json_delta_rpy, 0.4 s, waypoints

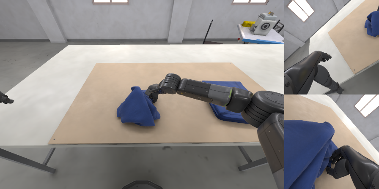R 584 -64 16, 1 0 -100, 90 43 1, 21, tips 15 29 125, 20 68 126, 4 61 126, -12 61 122, -28 63 109. L 320 458 231, 0 0 -100, -100 0 0, 96, tips 15 12 123, 21 -106 124, 4 -106 125, -13 -107 122, -28 -104 102. Base. Head 0 38. Camera 136 2 499, 71 0 -70, 0 -100 0

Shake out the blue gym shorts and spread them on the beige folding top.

{"right": {"position": {"x": -1.7, "y": -1.0, "z": -3.6}, "rotation": {"roll": -0.2, "pitch": 0.4, "yaw": -0.3}, "grip": 0.03, "thumb": {"thumb_x": 0.1, "thumb_y": 8.7, "thumb_z": -0.9}, "index": {"index_x": 0.6, "index_y": -10.2, "index_z": -0.7}, "middle": {"middle_x": 0.0, "middle_y": -9.7, "middle_z": -0.9}, "ring": {"ring_x": 0.0, "ring_y": -9.2, "ring_z": 0.0}, "little": {"little_x": 0.9, "little_y": -8.2, "little_z": 0.0}}, "left": {"position": {"x": 0.2, "y": -0.9, "z": 0.3}, "rotation": {"roll": 0.1, "pitch": 0.0, "yaw": 0.0}}, "base": {"forward": -0.2, "left": -0.4, "turn_left": 0.0}}
